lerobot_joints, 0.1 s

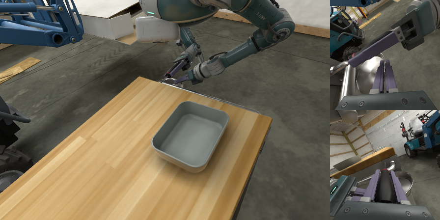R joints -39 23 -64 75 -143 -75 -13, 69 -39 900, 92 40 -1, 34 -80 -50, 30. L joints -57 16 -30 114 -125 23 -116, 32 -38 844, 31 -76 -58, -93 -12 -35, 4. Torso joints 638. Camera 419 609 1395, -30 -66 -69, -84 53 -14
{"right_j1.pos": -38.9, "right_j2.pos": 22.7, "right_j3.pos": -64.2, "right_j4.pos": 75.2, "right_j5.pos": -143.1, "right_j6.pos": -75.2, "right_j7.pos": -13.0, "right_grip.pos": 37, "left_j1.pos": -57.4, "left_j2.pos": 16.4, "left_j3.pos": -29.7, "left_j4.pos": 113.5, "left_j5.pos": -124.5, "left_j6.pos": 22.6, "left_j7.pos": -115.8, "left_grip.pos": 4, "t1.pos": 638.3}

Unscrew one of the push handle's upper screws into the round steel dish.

{"right_j1.pos": -38.3, "right_j2.pos": 22.4, "right_j3.pos": -63.8, "right_j4.pos": 75.9, "right_j5.pos": -142.6, "right_j6.pos": -74.1, "right_j7.pos": -13.3, "right_grip.pos": 0, "left_j1.pos": -57.2, "left_j2.pos": 16.5, "left_j3.pos": -29.6, "left_j4.pos": 113.8, "left_j5.pos": -124.5, "left_j6.pos": 22.6, "left_j7.pos": -115.8, "left_grip.pos": 0, "t1.pos": 638.4}
